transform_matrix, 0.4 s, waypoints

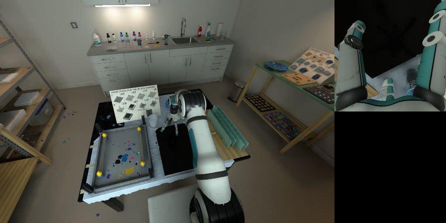R 678 -42 74, -14 0 -99, 99 0 -14, 158, tips 0 -90 147, 112 -36 130, 52 72 147, -53 73 146, -113 -36 129. Base. Camera 25 168 914, 70 -16 -70, -23 -97 0
matrix: -0.001 0.990 -0.144 0.678 1.000 0.001 0.001 -0.042 0.001 -0.144 -0.990 0.074; gripper: 0.158; thumb: 0.000 -0.090 0.147; index: 0.112 -0.036 0.130; middle: 0.052 0.072 0.147; ring: -0.053 0.073 0.146; little: -0.113 -0.036 0.129
base: 0.000 0.000 0.000

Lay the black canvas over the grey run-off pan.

matrix: -0.002 0.990 -0.138 0.678 1.000 0.002 -0.002 -0.042 -0.001 -0.138 -0.990 0.067; thumb: 0.000 -0.090 0.146; index: 0.113 -0.037 0.129; middle: 0.053 0.073 0.147
